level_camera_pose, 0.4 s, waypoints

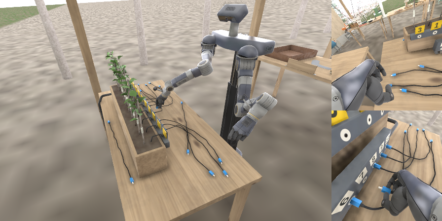R -103 806 1270, -22 89 -39, -39 29 87, 3, tips 17 33 106, 18 59 107, 7 45 63, -10 43 56, -22 42 51. L 318 634 699, -20 95 22, 73 0 68, 16, tips 17 -25 107, 17 -68 107, 7 -44 74, -10 -40 66, -21 -39 59. Base. Camera 854, -3 55 84, 100 5 0
R474701567478589461461529587003t500500500i500500500m500500500r500500500l500500500 L580659425480595522573500568016t500500500i500500500m500500500r500500500l500500500 B500500500

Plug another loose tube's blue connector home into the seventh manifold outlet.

R468703566478589461462529588000t501504498i501494497r500499500l501499501 L580659425479595522573500568015t499499500r500500499
